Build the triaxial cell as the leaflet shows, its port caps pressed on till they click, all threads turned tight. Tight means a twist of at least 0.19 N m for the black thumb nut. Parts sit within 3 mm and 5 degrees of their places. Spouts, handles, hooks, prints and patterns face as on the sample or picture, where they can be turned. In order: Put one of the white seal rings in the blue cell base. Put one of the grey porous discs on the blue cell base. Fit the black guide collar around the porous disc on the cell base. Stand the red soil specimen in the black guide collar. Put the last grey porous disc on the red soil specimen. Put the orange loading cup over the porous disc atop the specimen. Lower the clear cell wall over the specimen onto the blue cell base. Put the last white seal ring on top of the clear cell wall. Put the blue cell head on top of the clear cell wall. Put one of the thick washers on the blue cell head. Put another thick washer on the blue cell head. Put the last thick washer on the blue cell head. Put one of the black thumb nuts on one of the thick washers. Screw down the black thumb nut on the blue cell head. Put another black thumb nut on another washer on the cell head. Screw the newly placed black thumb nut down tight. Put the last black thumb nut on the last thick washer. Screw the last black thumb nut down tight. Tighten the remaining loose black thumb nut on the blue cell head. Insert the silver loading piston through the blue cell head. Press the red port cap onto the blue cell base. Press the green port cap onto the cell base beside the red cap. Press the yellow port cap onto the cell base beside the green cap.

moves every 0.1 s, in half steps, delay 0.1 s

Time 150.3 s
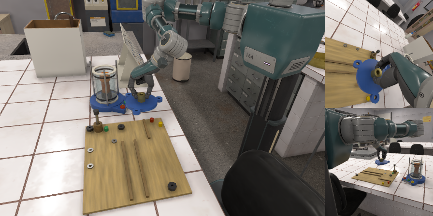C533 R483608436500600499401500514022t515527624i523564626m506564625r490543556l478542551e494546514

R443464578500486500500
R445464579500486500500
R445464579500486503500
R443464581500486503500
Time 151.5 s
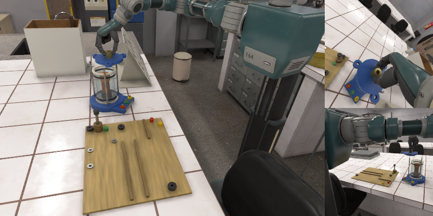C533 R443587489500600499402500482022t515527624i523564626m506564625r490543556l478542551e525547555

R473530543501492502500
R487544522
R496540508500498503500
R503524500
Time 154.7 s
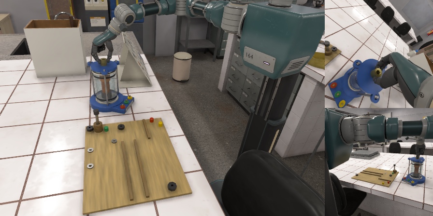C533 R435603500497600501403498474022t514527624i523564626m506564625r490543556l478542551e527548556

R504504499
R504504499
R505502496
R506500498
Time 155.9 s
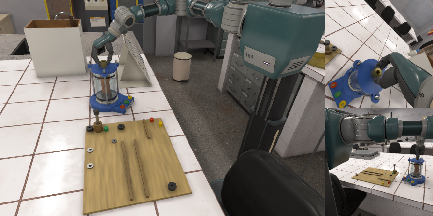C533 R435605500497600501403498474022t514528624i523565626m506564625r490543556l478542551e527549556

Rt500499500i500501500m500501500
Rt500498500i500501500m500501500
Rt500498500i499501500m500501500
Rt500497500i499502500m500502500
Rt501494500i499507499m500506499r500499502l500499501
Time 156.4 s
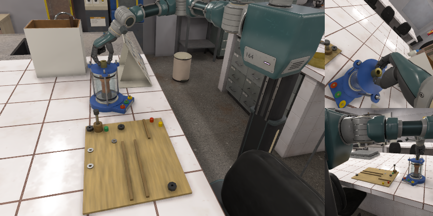C533 R436605500497600501403497474027t514525624i524567626m506567626r490543556l478542551e527548556

Rt501493500i500509499m500510499r500496503l501497503
Ri501506500m501507500r500499505l500499504
Rr500499503l500499503
Rr500501505l500501504
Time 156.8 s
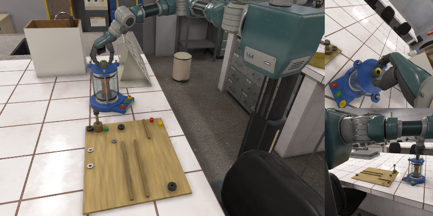C533 R436605500497600501403498474041t514519624i523575625m506576625r490540559l478540553e527549556

Rr500499505l501499505
Rr500499505
Rr500500502
Rr500500501
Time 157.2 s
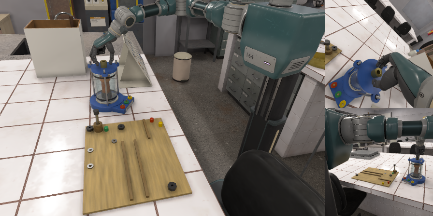C533 R436605500497600501403498474043t515518624i524576626m507576626r490540565l479539559e527549556

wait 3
R503494498
R503480498
R504468499
R503470500
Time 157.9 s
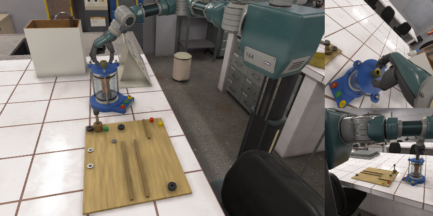C533 R435604500497600501403498474043t515518624i524576626m507576626r490540566l479539559e527548556

R503478500
hold
R503496498
hold
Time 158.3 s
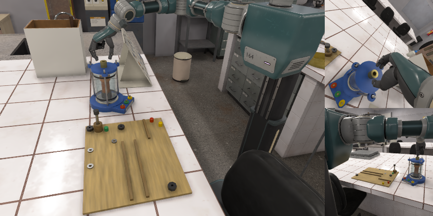C533 R436599500497600501403498474043t515518624i524576626m507576626r490540566l479539559e527548557

hold
R504498499
hold
Rt500499500i499502500m500498499
Rt500491501i498511501m499485491
Rt500480501i495522500m498475476
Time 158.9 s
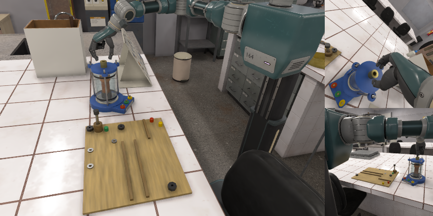C533 R436599500497600501403498474043t515517624i523577626m507575625r490540566l479539559e527548557

Rt501474499i495523499m499471460
Rt501478498i494519497m501484462
Rm501493475
hold
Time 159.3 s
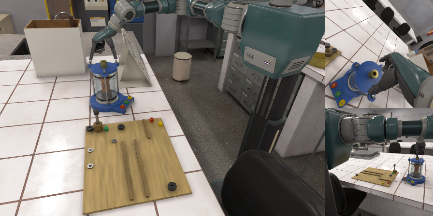C533 R436599500497600501403498474069t515490624i517604625m506544582r490540566l479539559e527548557

Rm500499495
Rt500501500i499499500
R505486494t500506501i499493501
R508470487t499512501i499488501
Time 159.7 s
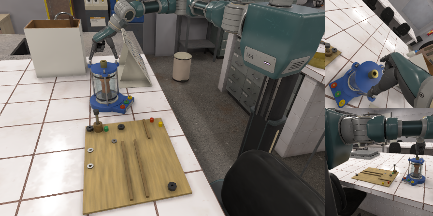C533 R436599500497600501403498474069t515489623i515602625m506543574r490540566l479539559e527548557

R512478466500498500500t500514501i500490500
R518504444500496500500t500513496
R525528424500496500500t500512489i500493491
R528540411500496500500t500512483i500490484
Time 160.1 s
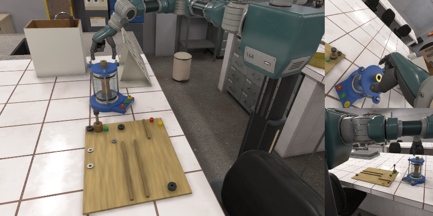C533 R438597491497600501404498472046t515505623i515590625m506543574r490540566l479539559e525548555

R532544406499494498500t501509486i501490483
R532544406499494498500t501511492i501491490
R532544406500496500500t500505499i500501501
R532544406502496499500t500504499i501497499m500500499r500500499l500500499e452504453
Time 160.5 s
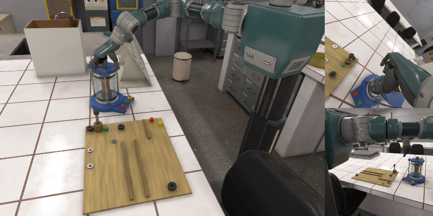C533 R444607470498600500405498469026t516519607i516576608m506543574r490540566l479539559e517549548

R532544406502494499500m501500500r500500501l500500501
R529542405500494500500t501503499i501498497l500500501
R532546406499494498500i500497500m500500501r500500501l500500501
R530544407t500500499i500497499r500500499l500500499
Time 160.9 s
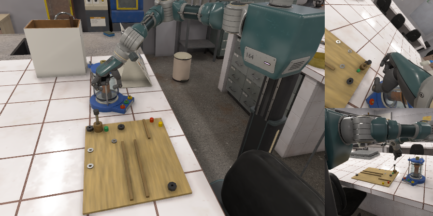C533 R450617450499600501406500465022t517522606i517575607m507543574r490540567l479539560e506552536

R530550410500496500500t500496500i500499500r500500499l500500499
R529558415500494500500t500499500i500499500e467528430
R524568432t500504499i501494499m500500498r500500499l501500499e476532438
R519574448498498501500t500502500i500498500m500501500r500500501l501500500e485538451
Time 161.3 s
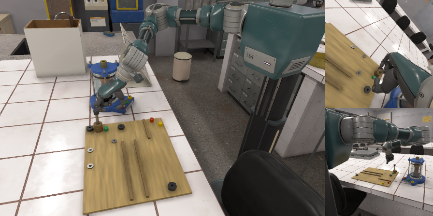C533 R456629431500600501408500462022t517521606i517572608m506543574r490540566l478539559e498558521

R513580468498498501500t500503499i500497499r499500500e493540460
R507582482t500500501i499502501m500500501r500500501l500500501
R504570492i500501501
R505550496
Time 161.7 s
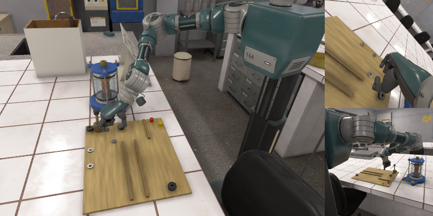C533 R458647424500600500408500461018t517524606i517570607m506544574r490540566l479539559e495566512

R504526499
hold
hold
hold
hold
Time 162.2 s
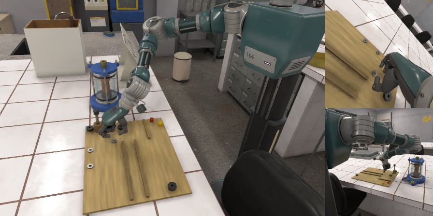C533 R458652424500600500408500461018t517523607i517570608m506543574r490540566l479539560e496570510

hold
hold
R500500500
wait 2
R502516499
R502532499
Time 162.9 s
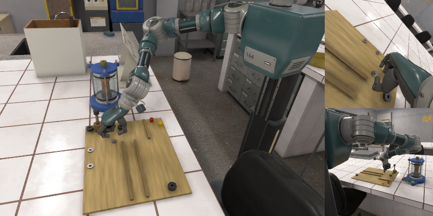C533 R458652424500600500408500461018t517523607i517570608m506543574r490540566l479539560e496570510

R502536499
R502528499500498500500
R503516500
R503504500500500500500
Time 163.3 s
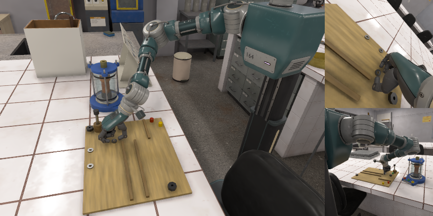C533 R458659424500600500408500461018t517523607i517570608m506543574r490540566l479539560e497574508

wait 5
R502502499
hold
Rt501503500i500498500
R503500500t501505500i500495501
hold
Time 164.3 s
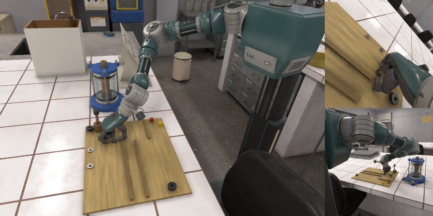C533 R457660424500600500408500461018t517524607i517570607m506543574r490540566l479539560e497574508

Rt500503500i500495501
Rt500502500i501495500
Ri501495500
Rt500502500i501495500
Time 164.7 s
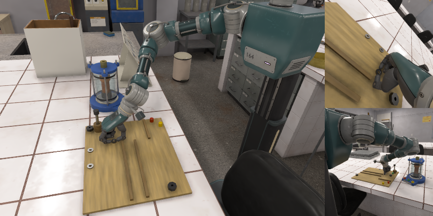C533 R457660424500600500408500461010t517529607i518564608m506543574r490540566l479539560e497574508

Rt500500499i500499499
Rt500502498i500498498m500500498r500500498l500500498
Rm500500497r500500497l501500497
Rt500504499i500496499m500500497
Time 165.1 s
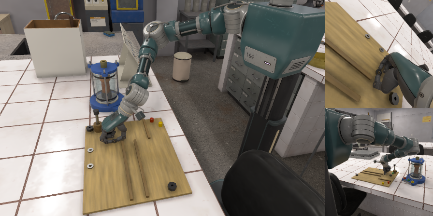C533 R457660424500600500408500461009t517529606i518562607m506543574r490540566l479539559e497574508

Rm500500497r500500497l501500497
R502500499t501504499i501495499m500500497r500500497
R502502499m500500497r500500497l500500498
Rm500500497r500500497l500500498
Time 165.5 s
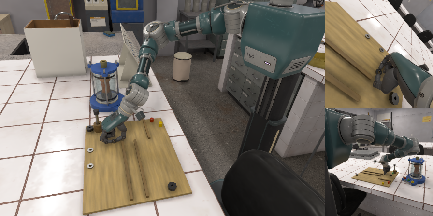C533 R457660424500600500408500461008t517530606i518562608m506543570r490540562l479539556e497574508

hold
Rm500500497r500501497l500501498
hold
Rm500500497l500501498
R503494500m500501498r499501498
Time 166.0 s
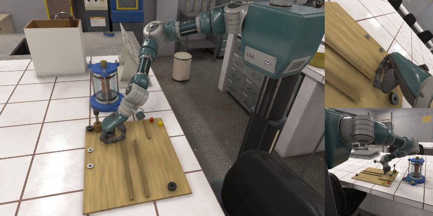C533 R457660424500600500408500461008t518530607i518562608m506544565r491541558l479540553e497574508

R501472502
R500444507
R496422525500502500500t500502498i500497499r500502500l500501500
R491412544t500501499i500498499m500500502r500501501l500501501
